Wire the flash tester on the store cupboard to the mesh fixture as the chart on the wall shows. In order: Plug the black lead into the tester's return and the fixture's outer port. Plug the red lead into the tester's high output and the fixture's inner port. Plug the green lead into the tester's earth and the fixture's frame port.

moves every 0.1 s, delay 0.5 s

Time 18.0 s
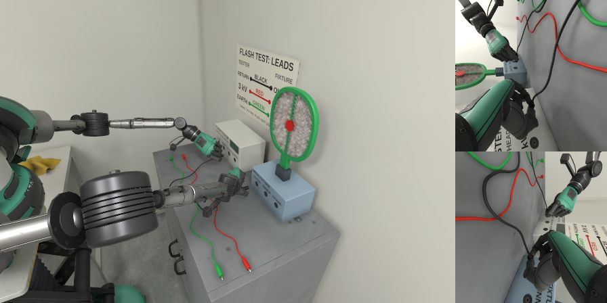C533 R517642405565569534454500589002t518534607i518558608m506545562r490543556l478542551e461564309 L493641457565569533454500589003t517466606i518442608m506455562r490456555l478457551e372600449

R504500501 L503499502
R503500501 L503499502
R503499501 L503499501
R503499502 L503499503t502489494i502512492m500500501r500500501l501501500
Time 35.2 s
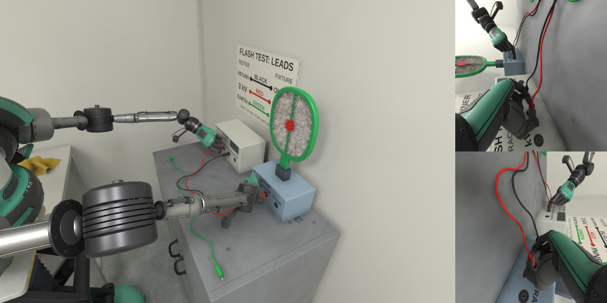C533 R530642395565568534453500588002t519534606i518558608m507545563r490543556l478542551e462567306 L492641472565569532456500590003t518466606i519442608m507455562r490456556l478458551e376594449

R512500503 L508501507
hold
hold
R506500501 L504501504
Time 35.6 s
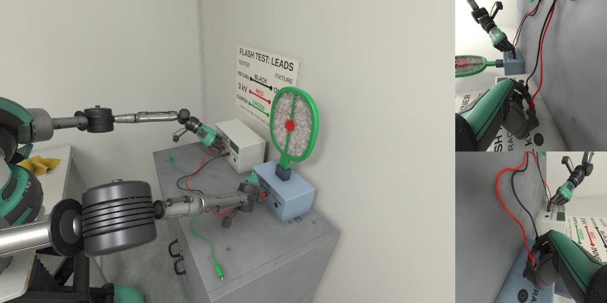C533 R530641395564568534453500588002t520534606i518558608m507545563r490543556l478542551e462568307 L493641472565569532456500590003t518466606i519442608m507455562r490456556l478458551e379594447

R504500501 L502501503
R502500501500500500500 L501501501
R500500500 L500501500
L500501500
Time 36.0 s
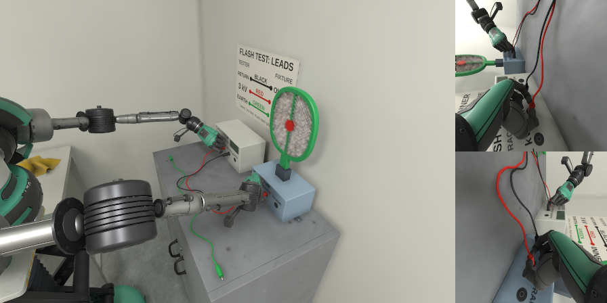C533 R532641395564568535453500588002t520534606i519558608m507545563r490543556l478542551e462569308 L494641473565569531456500590003t518466606i519442608m507455562r490456556l478458551e380594446

L500501500
Rt498520487i504481487
Rt498518488i504482488m500500499
Rt497514491i503486491m500501499r500501499l500500499 Lt501482489i503519486r499500499
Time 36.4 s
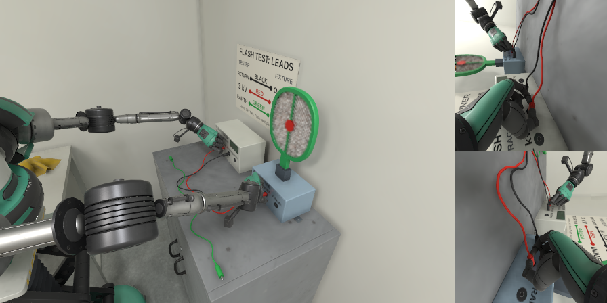C533 R532641395564568535453500588002t520534607i518558608m507545563r490543556l478542551e462568307 L494641472565569532456500590003t518466606i519442608m507455562r490456556l478458551e378594448

Ri503486491 Lt501486492i503515489m500499499r499500498l500499499
Rt498516490i503484490 Lt500491495i501511493
Rt499518488i504482488l501500500 L500500500r500500499
Rt499520486i504480486m500499501r500499500
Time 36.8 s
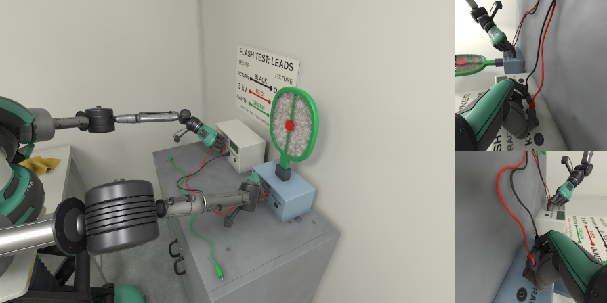C533 R531641395564568535453500588002t520534607i518558608m507545563r490543556l478542551e462567307 L494641472565569532456500590003t518466606i519442609m507455562r490456556l478458551e378594448

Rt499511494i502489494l500500501 Lt500495498i501506497
R500500501t500500501i499500500m500500499r500501500l499500500 Lt500499500i500501500
Rt500499500i499501500m500501499r500501500 Lt500501500i500499500
Rt500498500i499502500 Lt500502500i500498500
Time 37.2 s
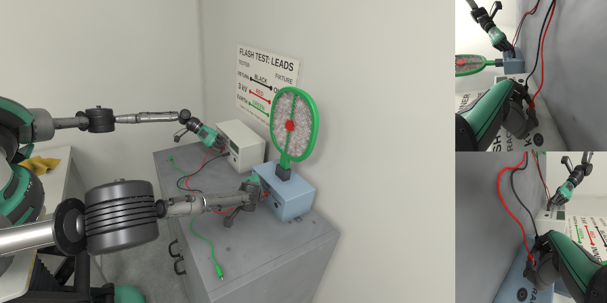C533 R531641395564568534453500588003t519534606i519558608m507546562r490544555l478542550e462568306 L493641472565569532456500590003t517466607i518442609m506454562r489457555l478457550e378595448

Rt500497500i499503500l501500500 Lt500503500i500497500
R500501500t500497500i500503500 Lt500503500i499496500m500500501r500500501l500500501
Rt499495501i499505499m500499505r500499502l501500502 Lt500503500i499494499m500501505r500500503l500502503
Rt499497500r500498503l500499504 Li499496499m500502507r500501503l501504504
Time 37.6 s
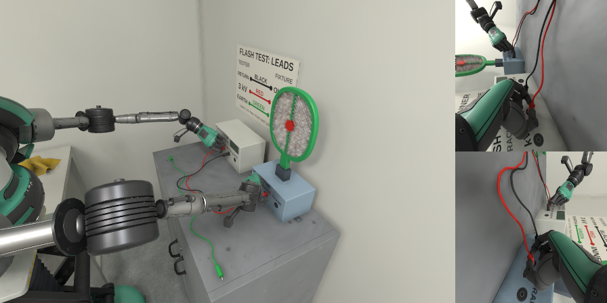C533 R531641395564568534453500588003t518534607i519558608m507545562r490544555l477542550e462567306 L493641472565569532456500590004t517467607i518442609m506454561r490457555l478457550e378595448

Rt499499500m500497508r500497507l501498506 Li500498499m500500507r500501505l501504505
Rt500501499m500499508r500498507l501499504 Lm500500506r500502507l501500504
Rl501498504 Lm500500505r500502506l501500503
Rt500501500m500500504r500499504l501499503 Lt500499500m500501504r500501504l501500502
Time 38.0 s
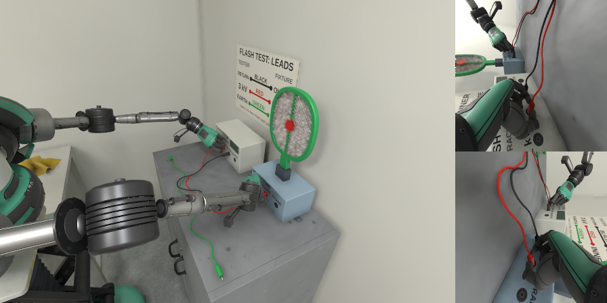C533 R532642396564568534453500588008t519530607i518562608m507546562r490544555l478542550e462568307 L494641473565569532456500590009t517470607i518438609m506454562r490457555l478457550e378595448

R499495499r500500502 L498496499m500501503r500501503l501501503e496495504
R496489497500501500500r500500502l500500502 L496489498500499500500r500500502l500500502
R491483493500505500500r500500501 L490482497500495500500
R484480486500510500500l500500501 L481479493500491500500l500500501
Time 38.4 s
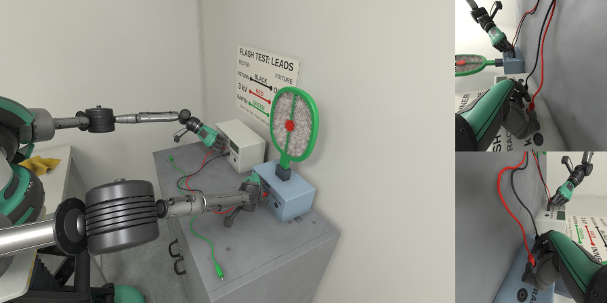C533 R531641395564568534453500588010t518529606i518565608m507543571r490541563l478540556e462568307 L493641472565569532456500590011t517471607i518435608m506455570r490459562l478461556e378595448

R480480481500514500500 L474482491500487500500
R479485478500517500500 L472486491500484500500
R482493477500519500500 L474493493499482500500
R485498477500519500500 L478498494499482500500
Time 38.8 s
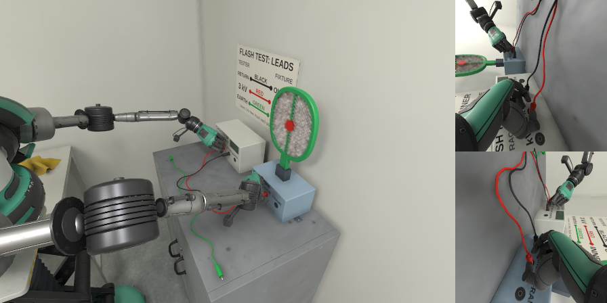C533 R531639395565568533454500589010t518529607i517565608m507543574r490541566l479539559e462563303 L493638472564569533454500589010t517470607i518435608m507457574r490460566l479461559e373592451

R488501478500519500500 L481501495499483500500e483486505
R489502479500519500500e501510480 L482502496499482500500
R489502480500519500500e502512486 L481502497499482501500
R489502480499519500500 L482501498500482501500
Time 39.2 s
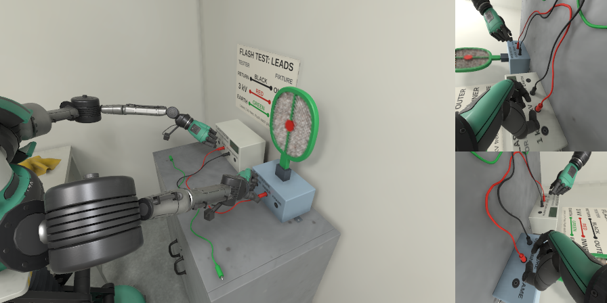C533 R522632386571568519475500597010t518529607i517565608m507543574r490540566l479539559e462555289 L481631470556569547437499577010t517470607i518435608m507457574r490459566l479461559e357584459

R489501480499519500500 L482500499501481500500
R489504480500519500500 L482503499501481500500
R491502480500519499500 L483501499500481500500
R491502480500520499500 L483501499500481500500
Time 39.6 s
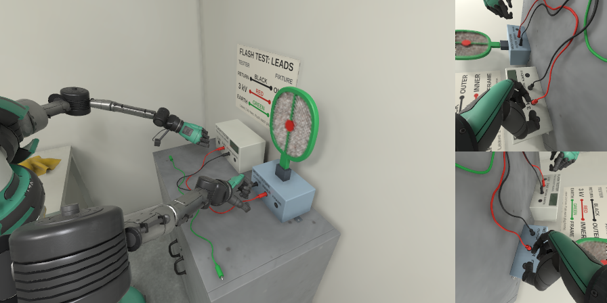C533 R517632376573568498503499600009t518529607i517565608m507543574r490540566l479539560e462559280 L473632469542569559419500558010t517470607i518435608m507457574r490459566l479461559e351581460

R490502480499520500500 L483501499501482500500
R490502480499519500500 L483502499501482501500
R490502480500519500500 L483501499500481501500
R491502480500520500500 L483501499500481501500
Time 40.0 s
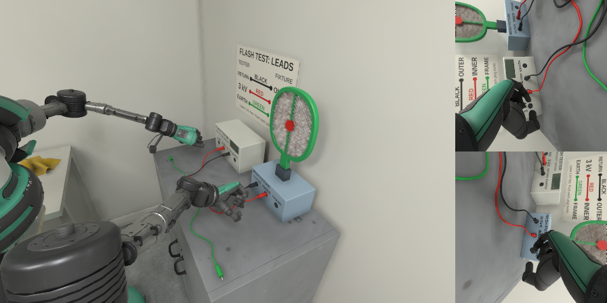C533 R512633366569569478530499595009t518529607i517565608m507543574r490540566l479539560e463560279 L464633469525569568406500534010t517470607i518435608m507457574r490459566l479461559e348583460

R491502480499520500500 L483502499501482501500
R490503480499519500500 L482502499501482501500
R489504478499519500500 L481502499500482501500
R489504477500519500500 L480504499500482501500e508501500
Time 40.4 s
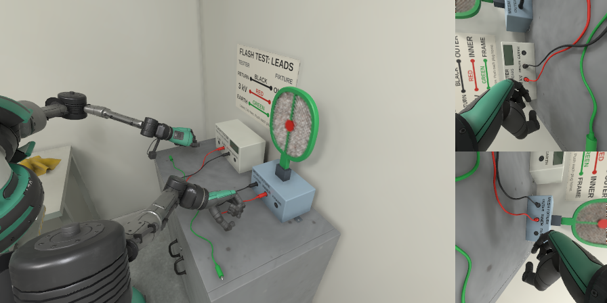C533 R507634357561568459556500583009t518529607i517565608m507543574r490540566l479539560e463561281 L456633469505569572400500507010t517470607i518435608m507457574r490459566l479461559e349585460

R489508476500517500500e501504501 L479508499501484501500
R488515474499514501500e501505498 L478514499500487501500
R489515477499509500500e500504497 L480516499500491500500
R491515483e500505496 L484515499
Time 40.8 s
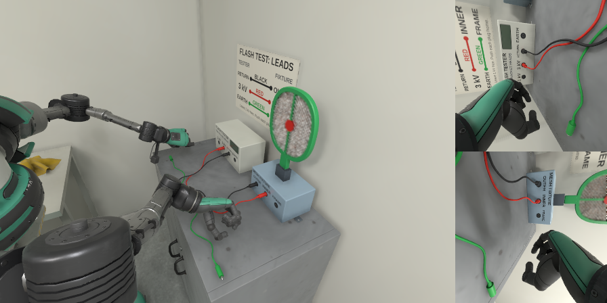C533 R503635347547568444577500564009t518529607i517565608m507543574r490540566l479539560e463562283 L447634468486569571402500480010t517470607i518435608m507457574r490459566l479461559e352587459

R494510491500501500500e500504496 L491509499
R496508495 L495507499
hold
hold
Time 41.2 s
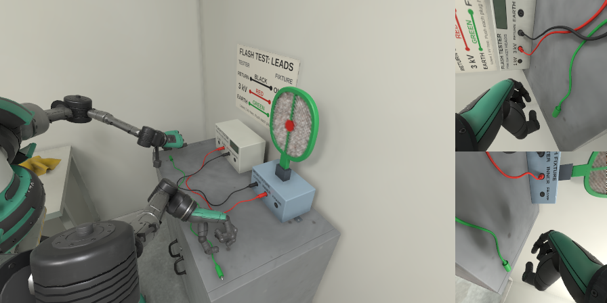C533 R497640336532568435589500545009t518529607i517565608m507543574r490540566l479539560e464565282 L438638468471569566408500460010t517470607i518435608m507457574r490459566l479461559e352589459

hold
L500500499
hold
hold
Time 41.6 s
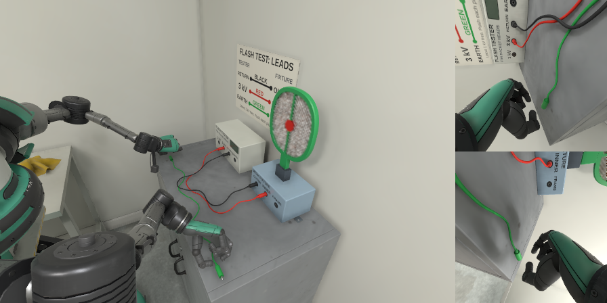C533 R495644332531568434590500543009t518529607i517565608m507543574r490540566l479539560e464566281 L434642468470569566409501458010t517470607i518435608m507457574r490459566l479461559e350589459

hold
hold
R500500500
hold
hold
